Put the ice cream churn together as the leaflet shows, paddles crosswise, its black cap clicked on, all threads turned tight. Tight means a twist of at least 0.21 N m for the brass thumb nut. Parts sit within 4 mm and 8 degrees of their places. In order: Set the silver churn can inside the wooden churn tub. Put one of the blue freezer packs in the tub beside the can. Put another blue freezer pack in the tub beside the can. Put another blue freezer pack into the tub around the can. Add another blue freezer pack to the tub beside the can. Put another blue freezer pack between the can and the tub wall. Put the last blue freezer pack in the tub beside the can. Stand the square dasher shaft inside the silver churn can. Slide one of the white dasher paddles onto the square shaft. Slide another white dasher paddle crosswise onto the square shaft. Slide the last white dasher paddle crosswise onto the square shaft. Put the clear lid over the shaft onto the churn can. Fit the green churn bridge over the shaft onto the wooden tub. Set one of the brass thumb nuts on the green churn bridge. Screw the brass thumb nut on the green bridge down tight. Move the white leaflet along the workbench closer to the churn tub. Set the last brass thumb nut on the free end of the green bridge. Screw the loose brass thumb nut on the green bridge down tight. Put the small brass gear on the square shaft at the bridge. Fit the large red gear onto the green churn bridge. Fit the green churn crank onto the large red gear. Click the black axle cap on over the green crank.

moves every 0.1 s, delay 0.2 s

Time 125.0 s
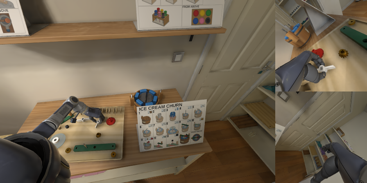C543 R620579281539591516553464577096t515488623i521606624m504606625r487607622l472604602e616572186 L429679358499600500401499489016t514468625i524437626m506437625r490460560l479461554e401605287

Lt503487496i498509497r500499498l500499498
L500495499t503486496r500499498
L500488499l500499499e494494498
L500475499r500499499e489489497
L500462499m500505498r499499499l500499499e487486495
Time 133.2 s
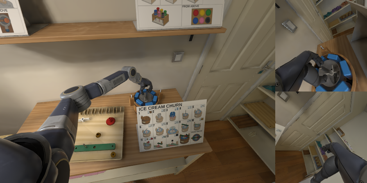C543 R620579281539591516553464577096t515488623i521606624m504606625r487607622l472604602e616572185 L516636394504600499415502447036t515479624i523428626m507428625r490459565l479460559e438583327

L454488487500487500500t500499500i501500500m500501500e457494484
L449499486499486500500t500496500i500502500m500502500r500500499e457499479
L449504486499485500500t500491499i500505499m499505499r500500497l500500498e460501476
L449507486500485501500t500501500i500499500m499500500r500500501l500500501e463502474
L450507486500486501500t500504501r500500501e466502472
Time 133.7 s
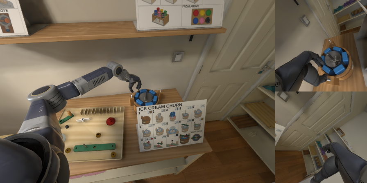C543 R620579281539591516553464577096t515488623i521606624m504606625r487607622l472604602e616572185 L494627388504600500429502430031t515476624i524430625m507429625r490460565l479460559e417577320

L451507486499486501500m500497501l500500501e470504471
L450507486499485501500e472502470
L450506486500485501500e474502468
L450506486500485501500e477503467
L450506486500485501500e480503467
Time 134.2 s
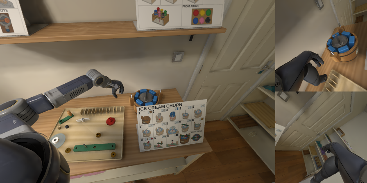C543 R620579281539591516553464577096t515488623i521606624m504606625r487607622l472604602e616572186 L466631381503600500452502412034t515478625i524429625m506429625r490460566l478460559e398579304

L450507485499486501500e482503467
L450507486499486500500e485502468
L450506486499485501500
L450506486500485501500
L451506486500485501500
